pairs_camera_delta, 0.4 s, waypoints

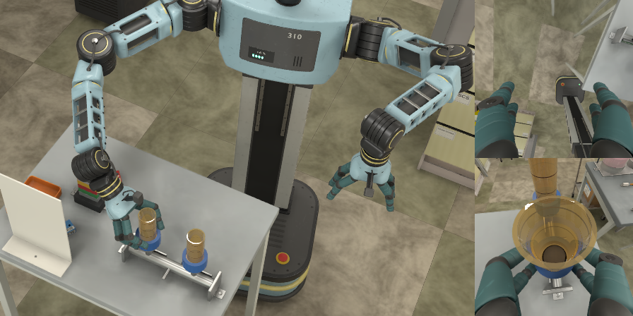R -214 182 1881, 54 76 37, -53 64 -56, 46, tips 19 -31 131, 19 32 131, -19 32 131, -19 -32 131. L 274 80 1746, -7 62 78, -98 -19 7, 112, tips 19 66 131, 19 -66 131, -19 -66 131, -19 66 131. Base. Camera 1720, 7 -62 -78

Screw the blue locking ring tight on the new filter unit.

R: position x=+3 y=-3 z=-5 rotation rx=-3.9 ry=+23.1 rz=+26.3 grip=-15 thumb thumb_x=+0 thumb_y=+10 thumb_z=-2 index index_x=+0 index_y=-16 index_z=-4 middle middle_x=+0 middle_y=-18 middle_z=-4 ring ring_x=+0 ring_y=+15 ring_z=-3 | L: position x=+0 y=-1 z=+0 rotation rx=-0.1 ry=+0.0 rz=+0.0 | base forward=+0 left=+0 turn_left=+0.0
